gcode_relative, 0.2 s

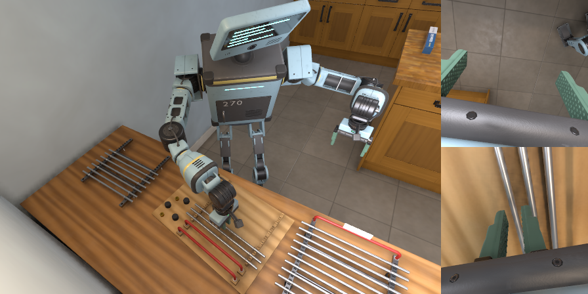R 634 -131 860, -1 -1 -100, 73 -69 0, 18. L 399 402 980, -1 0 -100, -64 -76 1, 110. Base. Camera 1094 -106 1754, -70 -2 -71, 5 100 -8

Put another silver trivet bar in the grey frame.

T1 G91 G1 X-0.8 Y2.5 Z-21.4 A0.1 B-0.4 C0.0 S17.9
